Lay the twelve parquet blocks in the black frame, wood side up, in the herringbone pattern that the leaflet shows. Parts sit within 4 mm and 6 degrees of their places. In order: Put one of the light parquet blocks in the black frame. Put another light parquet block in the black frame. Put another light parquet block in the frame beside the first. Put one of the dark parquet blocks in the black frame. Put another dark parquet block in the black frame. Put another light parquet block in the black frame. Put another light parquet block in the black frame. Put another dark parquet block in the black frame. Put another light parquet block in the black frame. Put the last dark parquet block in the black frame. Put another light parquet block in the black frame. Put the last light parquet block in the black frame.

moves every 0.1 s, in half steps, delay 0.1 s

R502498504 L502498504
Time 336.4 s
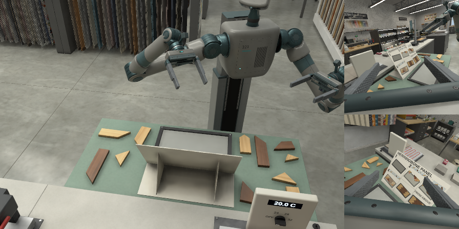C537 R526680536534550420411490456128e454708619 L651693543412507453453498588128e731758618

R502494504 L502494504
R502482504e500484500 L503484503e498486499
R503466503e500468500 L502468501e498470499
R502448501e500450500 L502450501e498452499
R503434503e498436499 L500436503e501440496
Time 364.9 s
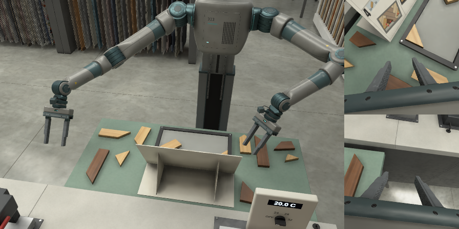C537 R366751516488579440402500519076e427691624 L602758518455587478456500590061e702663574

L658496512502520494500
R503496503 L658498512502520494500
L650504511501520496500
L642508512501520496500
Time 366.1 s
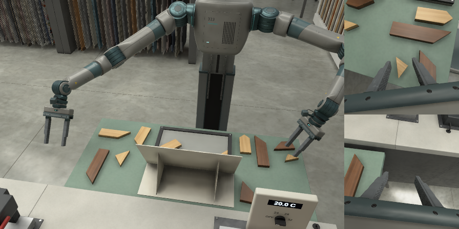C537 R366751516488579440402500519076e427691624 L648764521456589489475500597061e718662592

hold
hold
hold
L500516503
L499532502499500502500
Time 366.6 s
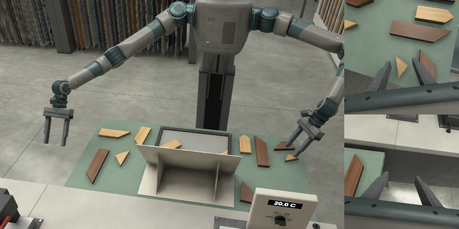C537 R366751516488579440402500519076e427691624 L648765521456589489475500597061e718663592

L497542503
L499542502
L499532502
L500524503
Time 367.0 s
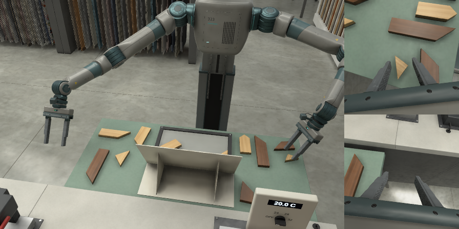C537 R366751516488579440402500519076e427691624 L648771521456589489475500597061e716666591

hold
L502504501500500500500
hold
L502500501500500500472
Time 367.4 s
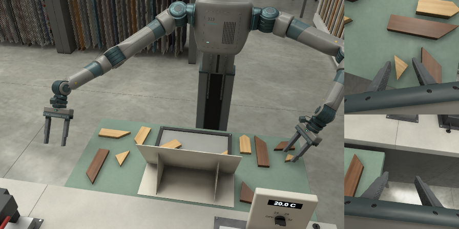C537 R366751516488579439402500519076e427691624 L648773521456589489475500597061e716667590

hold
hold
L500498503
L499496502
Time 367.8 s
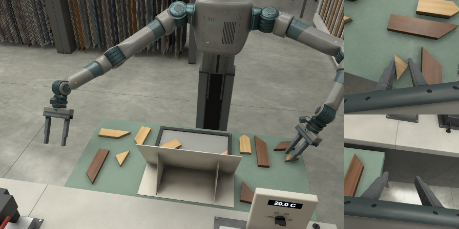C537 R366751516488579440402500519076e427691624 L648773521456589489475500597037e716667590

L495480503500500500494
L485464503500502500500
L458448504500504500500e493476484
L427442505500506500500
L394448507500510500500
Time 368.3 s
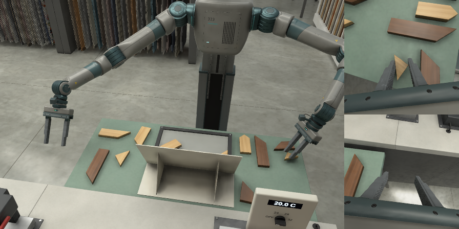C537 R366750516488579439402500519076e427691624 L645768522456589489476500597037e716664589

L370456508500510500500
L353466510500512500500
L348472510500512500500e428498424
L346478509500514500500e417494418
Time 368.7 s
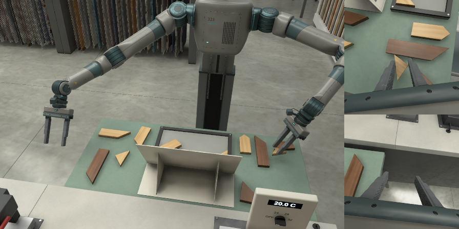C537 R366751516488579440402500519076e427691624 L625762522455589492482500598037e708663580

L348482510500512500500
L346484509499512502500
L346486512499512502500
L345488511499512502500
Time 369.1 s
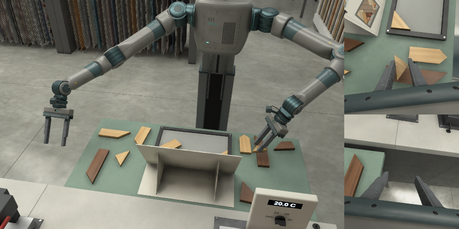C537 R366751516488579440402500519076e426691624 L601759523455589495488500599037e694663568

L345490511500512500500e384508430
L346492509500512500500e375508432
L346492509500514500500e368508437
L346492509499514502500e369510446
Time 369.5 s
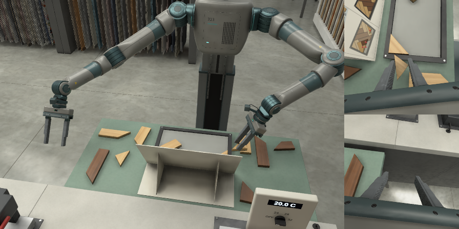C537 R366751516488579440402500519076e427691624 L577758524455589498495500600037e676664557

L346492512499512502500e364512452
L346494512499512502500e359512458
L348494510499512502500e356516465
L348496510499512502500
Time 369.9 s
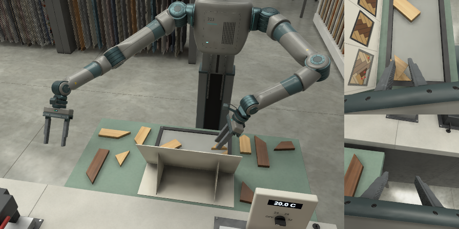C537 R366751516488579439402500519076e426691625 L553758526455589501502500600037e655665550

L348498510499512502500
L348502510499512502500
L348502510499512502500
L356508510499512502500
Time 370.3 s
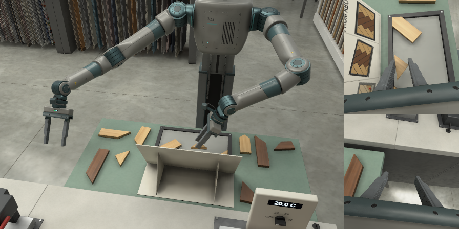C537 R366751516488579440402500519076e426691625 L526758527455589505510500599037e633669548

L369512510499510502500
L394518507499508502500
L420524507
L449526505497504500500
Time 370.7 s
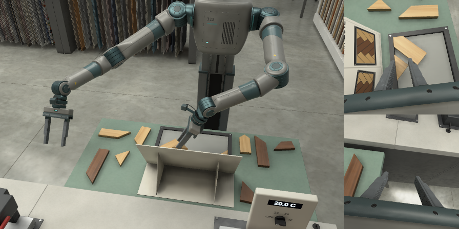C537 R365751516488579440402500519076e426691625 L508760528455589507515499599037e615674550

L472526503
hold
L497510500
hold
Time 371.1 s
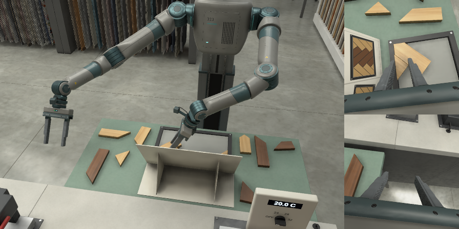C537 R366751516488579440402500519076e426691625 L503764528455589507516500599037e610676551

hold
L502498504
hold
L503498503
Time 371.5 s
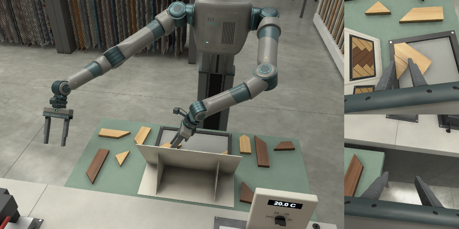C537 R366751516488579439402500519076e426691625 L503765528455589507516500599037e610677552

L506508502501500498500
L506516502
L505522504
L502522504
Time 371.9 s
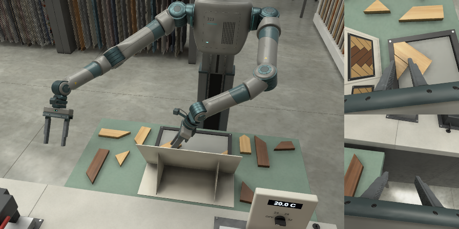C537 R366751516488579440402500519076e426691625 L503767528456589508516500599037e609678552

L499516502
L496510502
hold
L497500500
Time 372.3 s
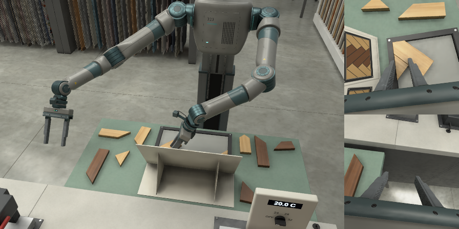C537 R366751516488579439402500519076e426691625 L503769528456589508516500599037e608680553

hold
hold
hold
hold
L502498504502500501510
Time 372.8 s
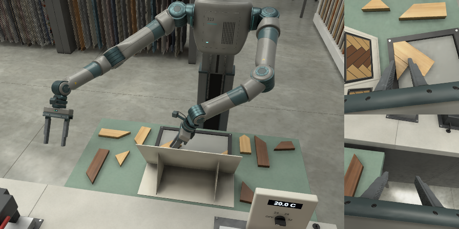C537 R366751516488579440402500519076e426691625 L502769528456589508516500599037e607680553

L502498504502500501505
hold
hold
L506488502
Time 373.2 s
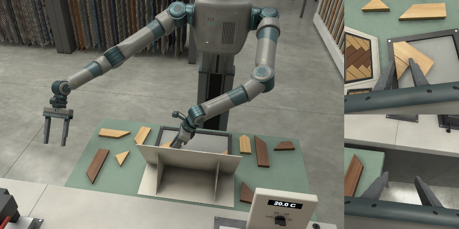C537 R366751516488579440402500519076e426691625 L502769528455589508516499599042e607680553

L513472503
L533456504498498499500
L563448508498496499500
L598452512498496499500e595448471
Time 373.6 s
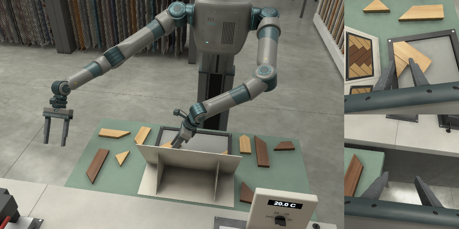C537 R365751516488579439402500519076e426691625 L506765528456589507515500599042e612676551

L627460515500496497500e618448475
L645470517501494496535e632458483
L654478519501494496500e640464492
L659484520501494496500e641470501
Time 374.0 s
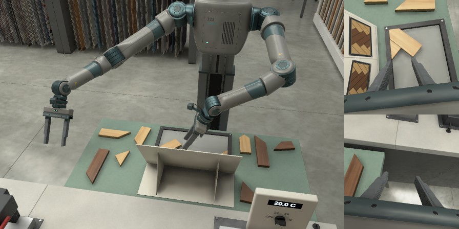C537 R366751516488579439402500519076e426691625 L526760530457590505512500599077e632668548

L660488519501494496500e642472509
L660492519501494496500e638476517
L660492519501494496500e635478524
L660494519501494496500e636480533
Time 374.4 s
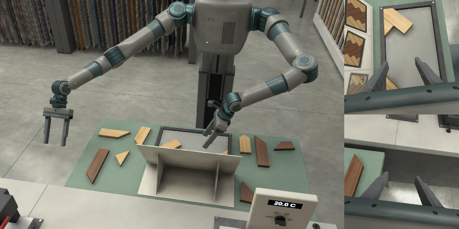C537 R366751516488579439402500519076e426691625 L550758532458591503509500600077e655663549

L660496521e631482539
L660496519501494496500
L659496520501494496500
L659498520501494496500
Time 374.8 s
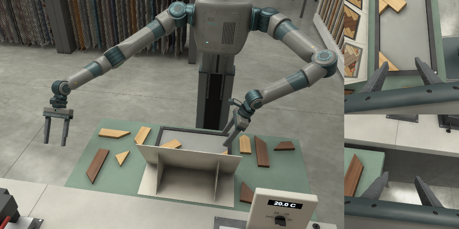C537 R366751516488579439402500519076e426691625 L574757535460592502505500600077e676660556

L659498520501494496500
L660498519501494496500e614486572
L660500519501494496500e612482578
L658500517501494496500e605486583
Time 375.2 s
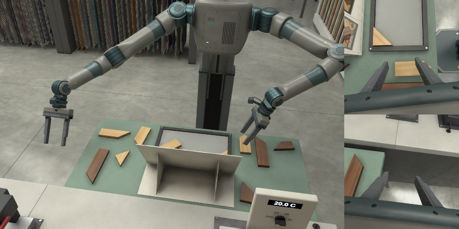C537 R366751516488579439402500519076e426691624 L599757538462592501502500600077e696658568

L657502519501494496500e602486587
L657502519501494496500e595492592
L659506520501494496500e588492594
L651508520501494496500e578494591
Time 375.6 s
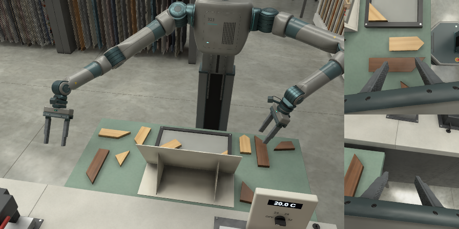C537 R366751516488579439402500519076e426691624 L623758540463593500499500600077e712656583

L643514518e566496584
L624518515500496497500e548500567
L599524511500496497500
L571528508
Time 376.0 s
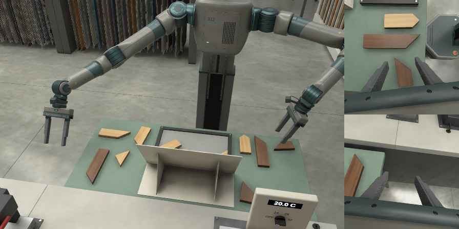C537 R366751516488579439402500519076e427691624 L643760543465594499496500600077e721656595

L543530507
L522526505
L510516503
hold
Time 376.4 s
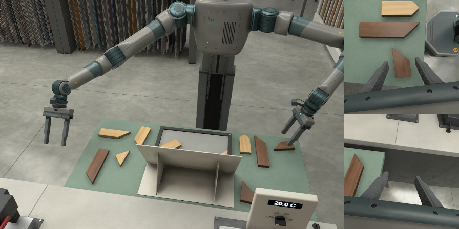C537 R366751516488579440402500519076e427691624 L649765543465594499495500600077e722657597

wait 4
L499498502
L497498500
hold
hold
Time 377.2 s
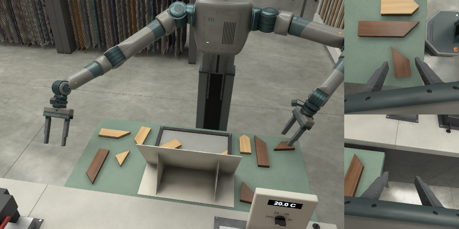C537 R366751516488579440402500519076e427691624 L648765543465594499496500600077e722657597

hold
hold
L502516501
L503532500500500497500
L503542500
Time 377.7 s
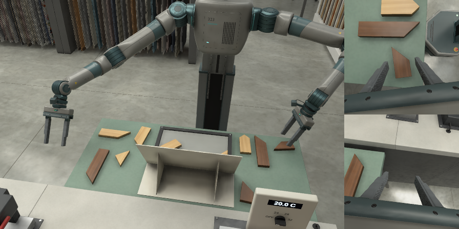C537 R366751516488579439402500519076e427691624 L648766543465594499495500600077e722658596

L501542498
L502534501
L500524503
L502512501
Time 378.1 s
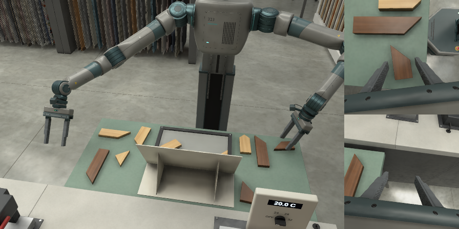C537 R366751516488579440402500519076e427691624 L649772543467594499496500600077e720660594

hold
hold
L502498501500502500473
hold
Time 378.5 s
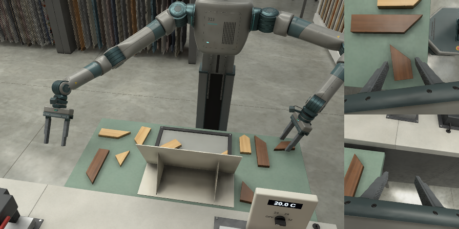C537 R366751516488579440402500519076e427691624 L649774543467594499495500600077e720661594

L500498503
L499498502499500502494
L499496502
L494482501500496500500
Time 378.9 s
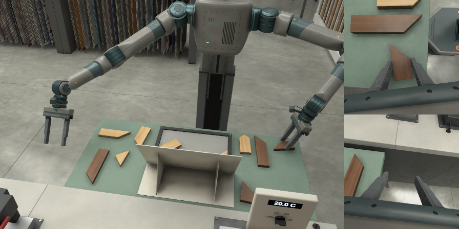C537 R366751516488579440402500519076e427691624 L649774543466594499496500600053e720661594

L487464500500492500500
L464450497500482500500
L441446493500472500500
L416450489500462500500e475482461
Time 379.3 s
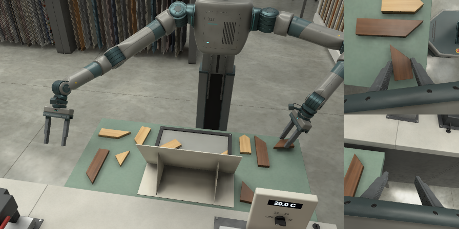C537 R366750516488579439402500519076e427691624 L644768542467594496489500599053e720659594

L400458486500456500500e463488447
L392468487499450502500
L388474486499448502500
L388478486499448502500
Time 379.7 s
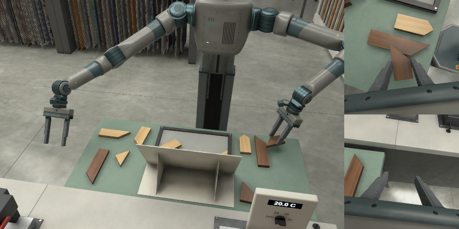C537 R366751516488579440402500519076e427691624 L629762540469594488464500593053e714658586

L388482486500448503500
L388486486500448503500
L389488485499446502500e412534424
L390488486499446502500e405530423
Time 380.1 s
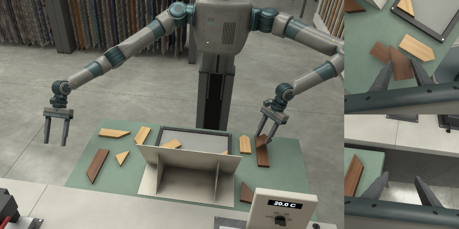C537 R366751516488579440402500519076e426691624 L611760537473594480440500580053e704662575

L390488486499446502500
L392490487499446502500
L392492487499446502500
L392492487499446502500
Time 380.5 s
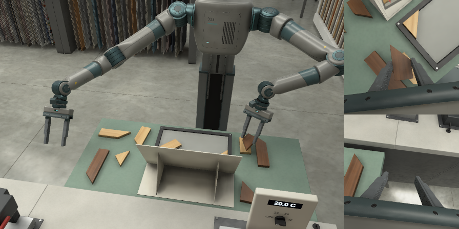C537 R366751516488579440402500519076e427691624 L594759535480594473420500560053e688668564

L392492487499448502500e369536440
L391492489499448502500e362532445
L392494490500448500500e360528451
L392494490500448500500e355532460
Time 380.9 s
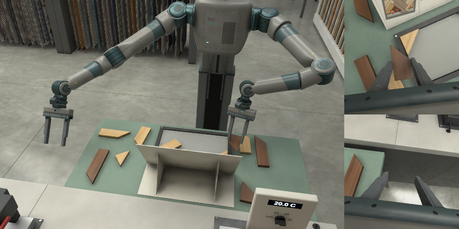C537 R366751516488579440402500519076e426691624 L575758532489594468405500532053e668673555

L395494490500448500500e354528467
L395494490497448500500
L394496491497448500500
L394496491497448500500
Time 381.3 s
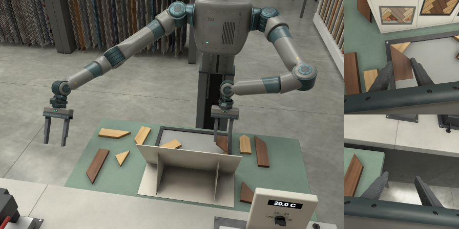C537 R366751516488579440402500519076e426691625 L561758530497594466400500508053e646677551

L392498490499448502500
L394498491499448502500
L393500493499448502500
L393500493499448502500
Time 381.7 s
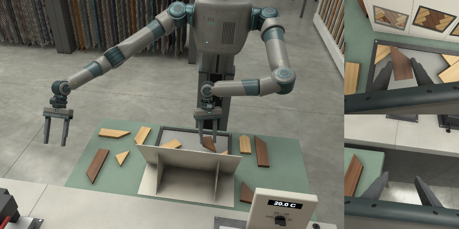C537 R366751516488579440402500519076e426691625 L544758528507594467402500479053e624682551

L395504493499448502500
L400508494499450502500
L409512495498456499500
L424516495497464500500
